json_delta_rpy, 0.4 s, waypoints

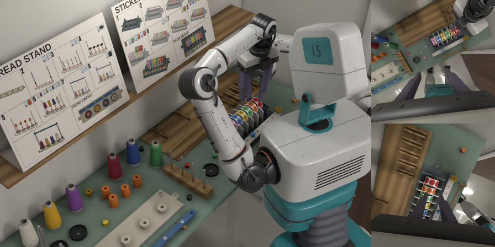R 506 -79 130, 0 0 -100, -81 -58 0, 36. L 318 58 330, 6 2 -100, 9 -100 -1, 79. Base. Camera -810 832 1382, 68 -32 -66, -44 -90 -2

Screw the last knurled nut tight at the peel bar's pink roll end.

{"right": {"position": {"x": 0.4, "y": 0.1, "z": -0.5}, "rotation": {"roll": 0.1, "pitch": -0.1, "yaw": -0.1}}, "left": {"position": {"x": 16.1, "y": 94.8, "z": -44.0}, "rotation": {"roll": 1.7, "pitch": -4.0, "yaw": 5.5}, "grip": 0.26}, "base": {"forward": 0.0, "left": -0.1, "turn_left": 0.0}}
